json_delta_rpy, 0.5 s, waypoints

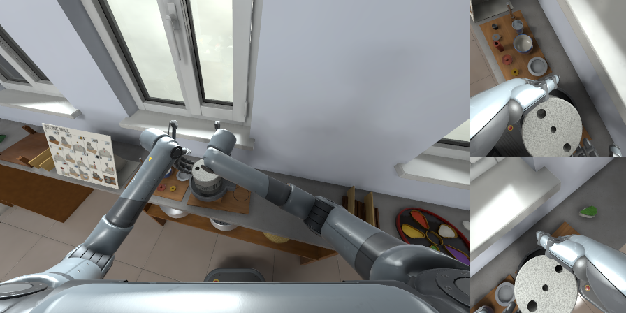R 550 98 240, 23 70 -68, 18 -72 -67, 8, tips 71 87 86, 29 108 119, 6 114 127, -18 110 120. L 548 162 243, 14 -78 -61, -23 -62 75, 8, tips 71 -87 86, 29 -108 119, 6 -115 127, -18 -108 121. Base. Head 0 50. Camera 129 1 781, 64 0 -77, 0 -100 0

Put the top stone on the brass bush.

{"right": {"position": {"x": -4.0, "y": 22.0, "z": -28.0}, "rotation": {"roll": 4.9, "pitch": -0.6, "yaw": 0.3}, "grip": 0.00, "thumb": {"thumb_x": 0.2, "thumb_y": -0.1, "thumb_z": 0.0}, "index": {"index_x": 0.1, "index_y": -0.8, "index_z": 0.6}, "middle": {"middle_x": 0.0, "middle_y": -26.1, "middle_z": 5.0}, "ring": {"ring_x": 3.0, "ring_y": -36.1, "ring_z": 4.1}}, "left": {"position": {"x": -2.0, "y": -22.0, "z": -32.0}, "rotation": {"roll": -5.2, "pitch": 0.1, "yaw": -0.5}, "grip": 0.00, "thumb": {"thumb_x": 0.1, "thumb_y": 0.1, "thumb_z": -0.8}, "index": {"index_x": 0.3, "index_y": 0.7, "index_z": 0.2}, "middle": {"middle_x": 0.0, "middle_y": 32.3, "middle_z": 4.9}, "ring": {"ring_x": 3.0, "ring_y": 32.4, "ring_z": 4.0}}, "head": {"pan": 0.1, "tilt": 0.0}}
